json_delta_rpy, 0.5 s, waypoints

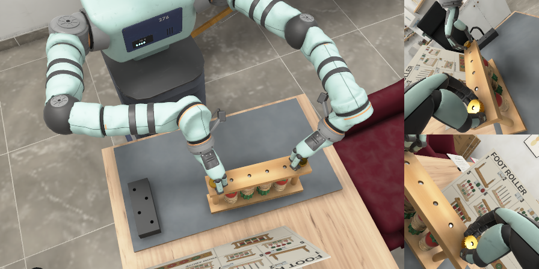R 626 -38 168, -1 1 -100, 100 -2 -1, 20, tips 9 25 104, 19 54 105, 4 60 105. L 676 182 167, 0 0 -100, -14 99 0, 21, tips 14 -23 104, 17 -56 105, 4 -57 105. Camera 990 -203 1077, -47 18 -86, 44 90 -5

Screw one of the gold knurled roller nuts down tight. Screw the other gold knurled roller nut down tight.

{"right": {"position": {"x": 1.3, "y": -3.5, "z": 0.9}, "rotation": {"roll": -0.3, "pitch": -0.4, "yaw": -15.2}, "grip": 0.31, "thumb": {"thumb_x": 4.0, "thumb_y": -3.0, "thumb_z": 0.4}, "index": {"index_x": -0.2, "index_y": 3.0, "index_z": -0.1}, "middle": {"middle_x": 0.1, "middle_y": 1.5, "middle_z": -0.8}}, "left": {"position": {"x": 0.3, "y": 0.4, "z": 0.1}, "rotation": {"roll": 0.1, "pitch": 0.0, "yaw": 0.0}, "grip": 0.07, "thumb": {"thumb_x": 0.1, "thumb_y": -23.3, "thumb_z": -9.1}, "index": {"index_x": -0.5, "index_y": 17.6, "index_z": -7.0}, "middle": {"middle_x": 0.4, "middle_y": 9.6, "middle_z": -3.7}}}
